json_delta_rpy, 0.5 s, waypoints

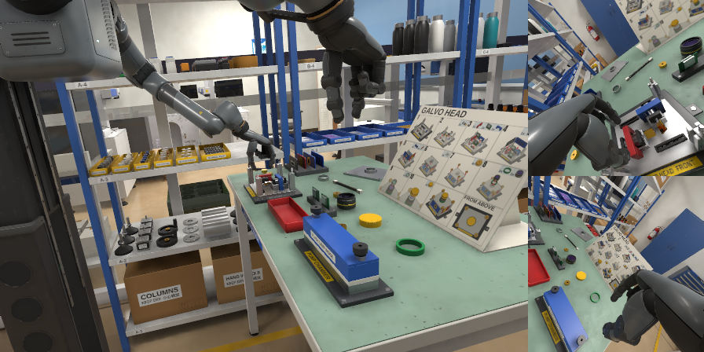R 537 -299 321, -1 -1 -100, 90 43 -1, 23, tips 17 19 124, 26 73 125, 6 44 75, -13 40 67. L 494 331 93, 0 0 -100, -98 -18 0, 27, tips 17 -16 124, 26 -76 125, 6 -44 75, -13 -40 67. Base. Camera 302 -793 377, 17 95 -28, 98 -20 -8

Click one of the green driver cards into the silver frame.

{"right": {"position": {"x": 0.0, "y": -0.3, "z": -0.4}, "thumb": {"thumb_x": 0.0, "thumb_y": -0.1, "thumb_z": 0.0}, "index": {"index_x": 0.2, "index_y": -0.2, "index_z": 0.0}, "middle": {"middle_x": 0.0, "middle_y": -0.2, "middle_z": -0.7}, "ring": {"ring_x": 0.0, "ring_y": 0.0, "ring_z": 0.1}}, "left": {"position": {"x": -0.1, "y": -0.1, "z": -0.1}, "grip": 0.79, "thumb": {"thumb_x": -0.1, "thumb_y": 26.6, "thumb_z": -0.8}, "index": {"index_x": 2.2, "index_y": -27.4, "index_z": -0.4}, "middle": {"middle_x": 0.0, "middle_y": -41.7, "middle_z": 48.2}, "ring": {"ring_x": 0.0, "ring_y": 0.0, "ring_z": 0.4}}}
